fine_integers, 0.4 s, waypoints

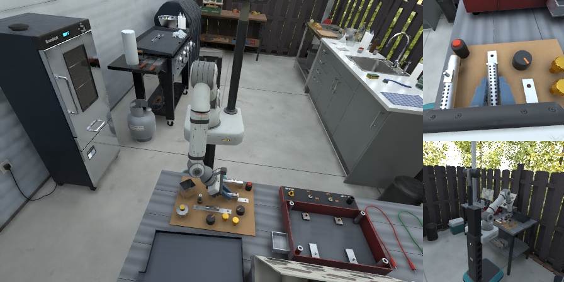R 517 119 886, 6 71 -70, 100 -8 0, 20. Base. Camera 1163 -16 1726, -78 4 -63, -1 100 7
51729,11924,88645,-18375,-16948,-7641,2003,0,0,0

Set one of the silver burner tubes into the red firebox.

55987,18513,99424,-22190,-15461,-8725,22,0,-1,0
